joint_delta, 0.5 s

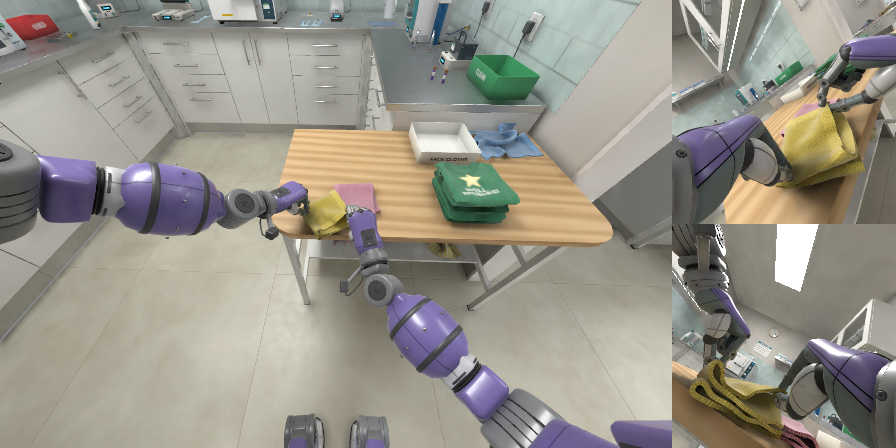R joints 31 16 -37 89 65 28 -50, 560 -35 852, 88 22 -42, 40 11 91, 0, tips 16 39 122, 16 55 123, 7 45 63, -10 43 55. L joints 112 38 -129 90 -36 -17 132, 592 86 828, 29 -23 -93, -73 57 -38, 0, tips 14 -41 125, 17 -50 125, 6 -45 62, -10 -43 55. Torso joints 434. Base. Head 0 52. Camera 161 0 1310, 62 0 -78, 0 -100 0

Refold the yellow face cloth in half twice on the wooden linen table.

R513514463461459569565500t501502499i500498499m500500500r500499500 L499500501499499500500501t502486496i502513495m500500500r500500500 B500500500
